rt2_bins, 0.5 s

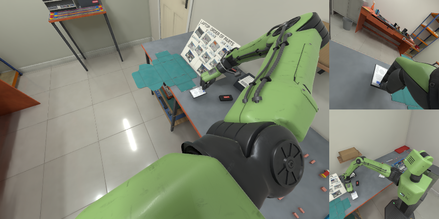R 388 -510 77, 0 0 -100, 41 91 0, 0, tips 14 41 124, 17 51 125, 6 45 63, -10 43 56. Base. Camera 108 -37 624, 44 -27 -86, -53 -85 0

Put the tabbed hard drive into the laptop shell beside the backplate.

0 128 128 156 128 128 128 255 128 128 128 128 128 128 128 128 128 128 128 128 128 128 128
